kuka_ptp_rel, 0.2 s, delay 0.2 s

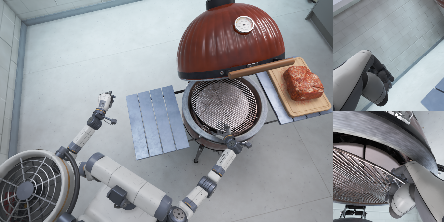R joints 43 12 -2 48 51 -63 141, 660 -169 892, 85 52 -11, -24 18 -95, 6, tips 20 42 81, 23 65 127, 3 62 128, -12 62 123, -38 122 87. L joints -51 55 47 120 11 -26 58, 418 473 1036, 63 21 -75, -71 -25 -66, 0, tips 21 -44 80, 18 -46 124, 6 -44 74, -10 -40 66, -22 -38 60. Torso joints 610. Camera 144 -170 2108, 30 27 -91, 53 -84 -7

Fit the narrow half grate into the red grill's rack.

R: PTP_REL {A1 0.24, A2 -0.05, A3 0.03, A4 -0.64, A5 0.08, A6 0.21, A7 -0.37}
R: GRIP(0.0)
